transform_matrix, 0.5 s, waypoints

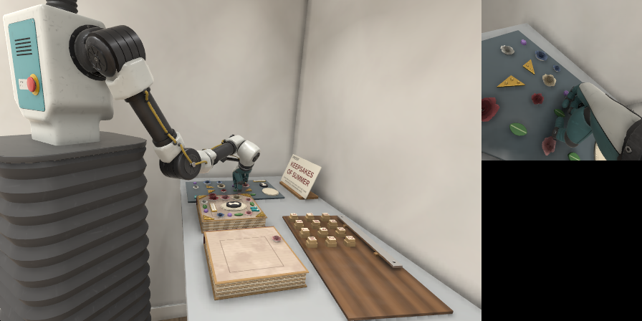R 544 -209 11, 0 0 -100, 71 71 0, 11, tips 18 28 106, 17 65 108, 7 44 74, -10 40 66, -22 39 59. Base. Camera -374 -755 398, 84 49 -23, 51 -86 5
matrix: -0.708 0.707 0.000 0.544 0.707 0.708 0.000 -0.209 0.000 0.000 -1.000 0.011; gripper: 0.011; thumb: 0.018 0.028 0.106; index: 0.017 0.065 0.108; middle: 0.007 0.044 0.074; ring: -0.010 0.040 0.066; little: -0.022 0.039 0.059
base: 0.000 0.000 0.000

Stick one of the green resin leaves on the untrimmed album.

matrix: -0.708 0.707 0.002 0.545 0.707 0.708 0.000 -0.209 -0.001 0.001 -1.000 0.006; gripper: 0.005; thumb: 0.018 0.033 0.106; index: 0.018 0.060 0.108; middle: 0.007 0.043 0.073; ring: -0.010 0.040 0.065; little: -0.021 0.039 0.059
